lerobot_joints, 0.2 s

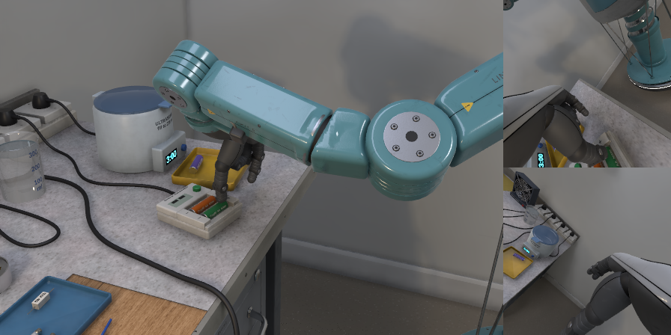R joints 118 13 -72 93 -111 103 -106, 536 -12 320, 0 0 -100, 100 0 0, 96, tips 15 -12 123, 21 106 124, 4 106 125. L joints 63 38 -29 67 85 -102 -89, 555 308 42, 8 1 -100, 22 97 2, 41, tips 15 -8 124, 15 -84 126, 6 -43 74. Torso joints 207. Camera 247 1004 460, 34 -82 -46, -93 -38 -1
{"right_j1.pos": 118.2, "right_j2.pos": 13.0, "right_j3.pos": -72.2, "right_j4.pos": 93.0, "right_j5.pos": -110.8, "right_j6.pos": 103.0, "right_j7.pos": -105.6, "right_grip.pos": 100, "right_thumb_x.pos": 15.0, "right_thumb_y.pos": -12.0, "right_thumb_z.pos": 123.1, "right_index_x.pos": 21.2, "right_index_y.pos": 105.6, "right_index_z.pos": 124.3, "right_middle_x.pos": 4.0, "right_middle_y.pos": 106.3, "right_middle_z.pos": 125.3, "left_j1.pos": 63.3, "left_j2.pos": 38.4, "left_j3.pos": -29.4, "left_j4.pos": 67.2, "left_j5.pos": 85.1, "left_j6.pos": -101.7, "left_j7.pos": -89.0, "left_grip.pos": 42, "left_thumb_x.pos": 14.5, "left_thumb_y.pos": -8.2, "left_thumb_z.pos": 124.1, "left_index_x.pos": 14.9, "left_index_y.pos": -84.3, "left_index_z.pos": 125.6, "left_middle_x.pos": 6.3, "left_middle_y.pos": -43.2, "left_middle_z.pos": 74.1, "t1.pos": 206.6}

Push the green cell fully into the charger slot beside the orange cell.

{"right_j1.pos": 118.3, "right_j2.pos": 12.9, "right_j3.pos": -72.1, "right_j4.pos": 92.8, "right_j5.pos": -110.7, "right_j6.pos": 103.1, "right_j7.pos": -105.8, "right_grip.pos": 100, "right_thumb_x.pos": 15.0, "right_thumb_y.pos": -12.0, "right_thumb_z.pos": 123.1, "right_index_x.pos": 21.2, "right_index_y.pos": 105.6, "right_index_z.pos": 124.3, "right_middle_x.pos": 4.0, "right_middle_y.pos": 106.3, "right_middle_z.pos": 125.3, "left_j1.pos": 63.6, "left_j2.pos": 38.4, "left_j3.pos": -28.9, "left_j4.pos": 66.2, "left_j5.pos": 86.2, "left_j6.pos": -102.7, "left_j7.pos": -89.4, "left_grip.pos": 40, "left_thumb_x.pos": 14.9, "left_thumb_y.pos": -10.2, "left_thumb_z.pos": 124.8, "left_index_x.pos": 15.0, "left_index_y.pos": -85.2, "left_index_z.pos": 125.6, "left_middle_x.pos": 6.3, "left_middle_y.pos": -43.6, "left_middle_z.pos": 73.7, "t1.pos": 205.8}
